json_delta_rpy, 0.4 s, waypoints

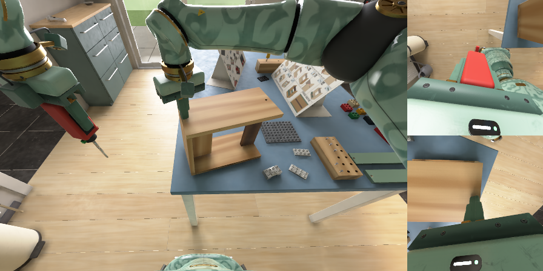R 487 55 252, 1 0 -100, -51 86 -1, 0. L 399 283 307, 1 2 -100, -24 -97 -2, 42. Base. Head 0 50. Camera 157 0 549, 64 0 -77, 0 -100 0

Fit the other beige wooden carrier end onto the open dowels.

{"right": {"position": {"x": 3.1, "y": -11.4, "z": 14.4}, "rotation": {"roll": -0.1, "pitch": 0.4, "yaw": 0.0}}, "left": {"position": {"x": 1.3, "y": 0.0, "z": 0.8}, "grip": 0.29}, "base": {"forward": 0.0, "left": -0.1, "turn_left": 0.0}}
